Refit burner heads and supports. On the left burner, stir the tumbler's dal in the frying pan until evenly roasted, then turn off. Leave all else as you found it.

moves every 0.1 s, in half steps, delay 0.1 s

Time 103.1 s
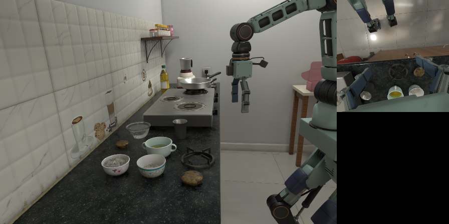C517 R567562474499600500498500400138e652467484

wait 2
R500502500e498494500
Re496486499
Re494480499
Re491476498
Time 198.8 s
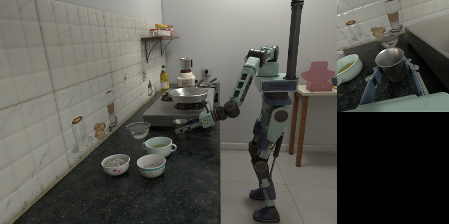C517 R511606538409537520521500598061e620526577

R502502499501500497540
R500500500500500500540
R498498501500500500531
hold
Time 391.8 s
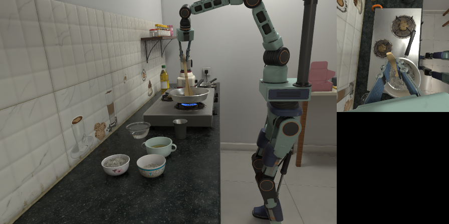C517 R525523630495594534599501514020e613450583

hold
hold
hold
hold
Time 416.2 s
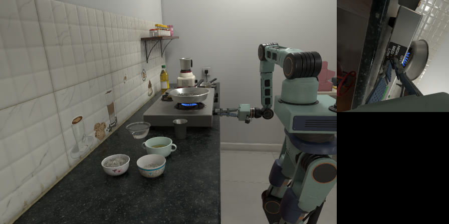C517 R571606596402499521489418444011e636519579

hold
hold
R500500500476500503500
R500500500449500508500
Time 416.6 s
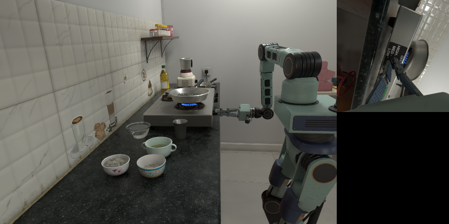C517 R571606596402499521489418444011e636519579

R500500500437500510500
R500500500434500514500
R500500500431500515500
R500500500424500516500
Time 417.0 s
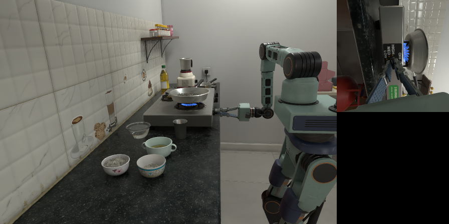C517 R571606596402500521496402482011e638518578

R500500500417500519500e506498500
R500500500415500519500
R500500500413500520500
R500500500415500519500
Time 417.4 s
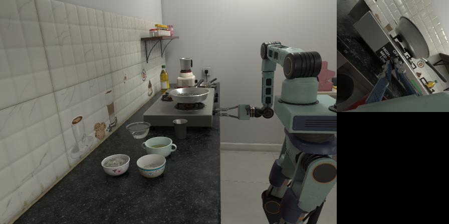C517 R571605596402501521508409540011e639517578

R500500500419500518500
R500500500421502517500
R500500500427502517500
R500502500431502517500
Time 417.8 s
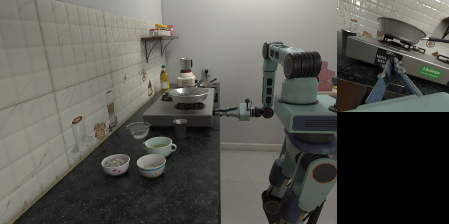C517 R571605596402501521517450585011e641517578

R500500500435502516500
R500500500442500513500
R500500500464500508500
hold
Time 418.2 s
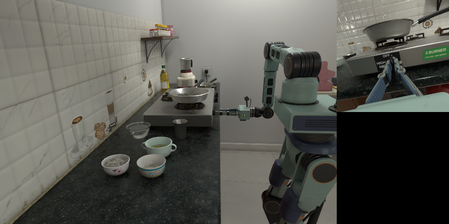C517 R571605596402501521521496598011e643517578

hold
R500500500494500502529
hold
R500500500496500502500
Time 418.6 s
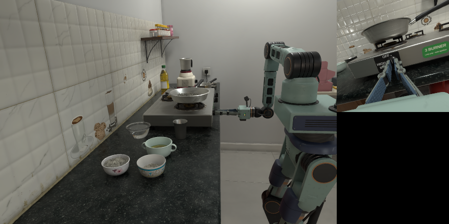C517 R571605596402501521521500598012e643517578

hold
hold
hold
R504500498
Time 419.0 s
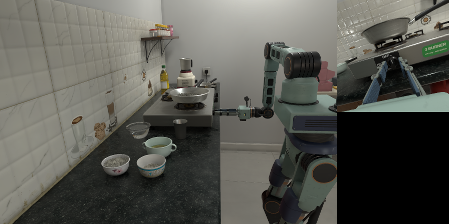C517 R571606596402500521521502598040e643518578

R527500493e508498499
R558496487502500499540e520494496
R586484482502500499540
R598470480503500501540
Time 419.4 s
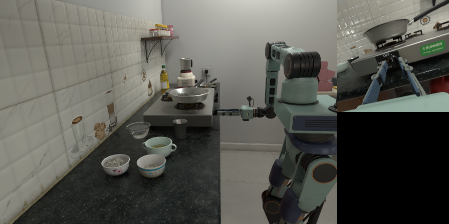C517 R577605594402501521521502598040e646517577

R579466483503500501540
R556470488500498500540
R528480495500498500500
hold
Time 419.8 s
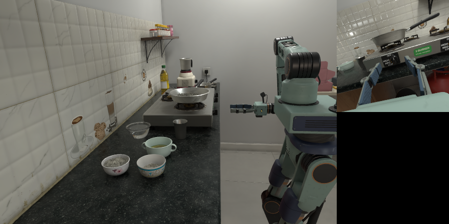C517 R594599591402501521521501598088e654511575

R500500500
hold
hold
hold
